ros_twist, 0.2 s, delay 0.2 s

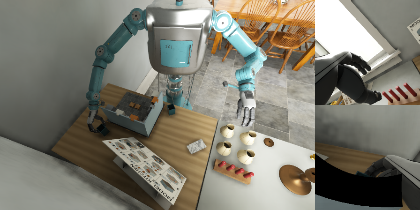R 591 -451 62, 24 43 -87, 87 -49 0, 43, tips 15 17 124, 24 75 125, 7 75 125. L 550 357 302, 52 4 -85, -85 -8 -52, 56, tips 15 -11 125, 24 -82 125, 6 -82 125. Base. Camera 924 51 917, -55 -14 -82, -17 98 -6

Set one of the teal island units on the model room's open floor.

right_twist: {linear: {x: -0.005, y: 0.013, z: 0.199}, angular: {x: 0.00, y: 0.00, z: 0.00}}
right_gripper: {position: 0.028}
right_thumb: {thumb_x: 0.000, thumb_y: 0.000, thumb_z: 0.000}
right_index: {index_x: 0.000, index_y: 0.000, index_z: 0.000}
right_middle: {middle_x: 0.000, middle_y: 0.000, middle_z: 0.000}
left_twist: {linear: {x: 0.000, y: 0.000, z: 0.000}, angular: {x: 0.00, y: 0.00, z: 0.00}}
left_gripper: {position: 0.056}
left_thumb: {thumb_x: 0.000, thumb_y: 0.000, thumb_z: 0.000}
left_index: {index_x: 0.000, index_y: 0.000, index_z: 0.000}
left_middle: {middle_x: 0.000, middle_y: 0.000, middle_z: 0.000}
cmd_vel: {linear: {x: 0.000, y: 0.000}, angular: {z: 0.00}}
